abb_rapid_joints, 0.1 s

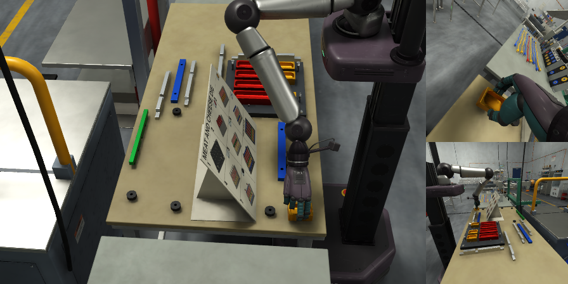R joints -17 93 46 105 20 -27 -101, 207 417 886, 0 0 -100, -6 100 0, 40, tips 15 20 124, 23 75 125, 6 75 125, -10 40 62, -21 39 56. Torso joints 931. Base. Camera 342 1354 2058, 9 -71 -70, -100 -9 -3
MoveAbsJ [-16.7,93.5,45.7,104.5,20.4,-27.0,-101.4], vmax, fine, tool0;
g_MoveTo 40.3;
Set_thumb [15.3,19.6,124.1];
Set_index [23.4,74.9,125.3];
Set_middle [5.9,74.9,124.8];
Set_ring [-9.8,40.0,61.9];
Set_little [-20.8,39.3,56.1];
Set_torso [931.3];
Set_base [0.0,0.0,0.0];

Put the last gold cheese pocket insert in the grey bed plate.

MoveAbsJ [-16.2,87.4,47.3,109.3,24.7,-27.1,-102.1], vmax, fine, tool0;
g_MoveTo 25.6;
Set_thumb [17.9,47.4,116.4];
Set_index [22.7,59.9,122.3];
Set_middle [6.0,61.0,120.8];
Set_ring [-9.8,40.0,58.9];
Set_little [-20.8,39.3,54.1];
Set_torso [935.1];
Set_base [0.0,0.1,0.0];
